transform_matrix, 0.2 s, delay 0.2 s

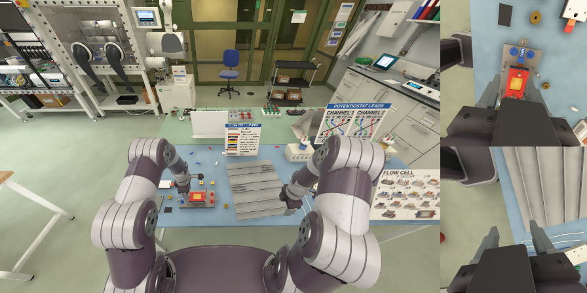R 335 -316 173, 1 0 -100, 100 0 1, 64. L 439 176 121, 1 0 -100, 100 -1 1, 52. Base. Camera 25 -2 868, 72 -1 -69, -1 -100 0
right matrix: -0.002 1.000 0.006 0.335 1.000 0.002 0.000 -0.316 0.000 0.006 -1.000 0.173; gripper: 0.064
left matrix: 0.009 1.000 0.009 0.439 1.000 -0.009 -0.003 0.176 -0.003 0.009 -1.000 0.121; gripper: 0.052
base: 0.000 0.000 0.000

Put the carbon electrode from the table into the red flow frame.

right matrix: -0.001 1.000 0.006 0.335 1.000 0.001 -0.002 -0.316 -0.002 0.006 -1.000 0.174
left matrix: 0.009 1.000 0.001 0.411 1.000 -0.009 0.004 0.254 0.004 0.001 -1.000 0.103; gripper: 0.046
